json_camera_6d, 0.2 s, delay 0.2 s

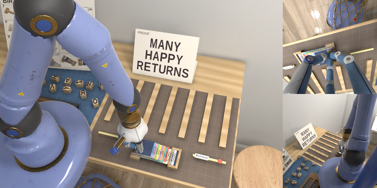R -20 169 919, 7 62 78, -47 -67 57, 0, tips 0 -8 146, 7 4 146, -7 4 146. Base. Camera 896, -7 -62 -78
{"arm": {"position": [-0.020, 0.169, 0.919], "rotation": [-0.882, 0.405, -0.242, -0.467, -0.673, 0.574], "gripper": 0.000, "thumb": [0.000, -0.008, 0.146], "index": [0.007, 0.004, 0.146], "middle": [-0.007, 0.004, 0.146]}, "base": [0.000, 0.000, 0.000]}

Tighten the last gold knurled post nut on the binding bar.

{"arm": {"position": [-0.019, 0.172, 0.924], "rotation": [-0.851, 0.446, -0.277, -0.520, -0.646, 0.559], "gripper": 0.000, "thumb": [0.000, -0.006, 0.145], "index": [0.000, 0.001, 0.144], "middle": [-0.002, 0.002, 0.144]}, "base": [0.000, 0.000, 0.000]}
